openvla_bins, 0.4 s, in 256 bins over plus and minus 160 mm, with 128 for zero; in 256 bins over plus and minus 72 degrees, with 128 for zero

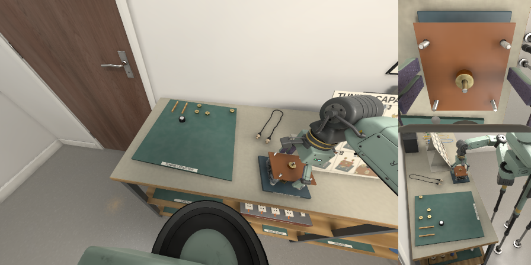R 317 122 463, 0 68 74, -18 72 -67, 116. Base. Camera 495, 0 -67 -74

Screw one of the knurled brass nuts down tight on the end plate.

125 96 107 128 129 129 247 128 128 128
